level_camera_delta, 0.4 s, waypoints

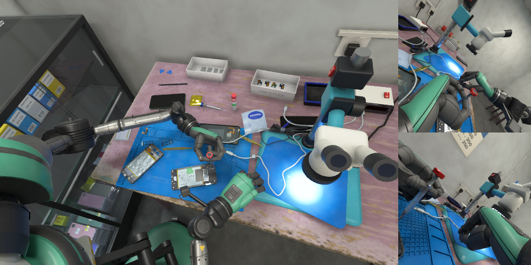R 60 645 214, 49 79 37, 56 -61 56, 0, tips 14 40 124, 22 48 125, 4 50 125, -12 51 122, -28 53 109. L -54 611 263, 4 16 -99, -100 -2 -5, 0, tips 19 -37 106, 19 -53 107, 6 -46 62, -10 -43 56, -22 -42 51. Camera 694, -13 84 52, 99 15 0

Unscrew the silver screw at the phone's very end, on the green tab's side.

R500500500500500500501t501503499i501502500m500500500r500500500l500501500 L502503501499472499501t501485491i503515490m500500500r500500500l500500500
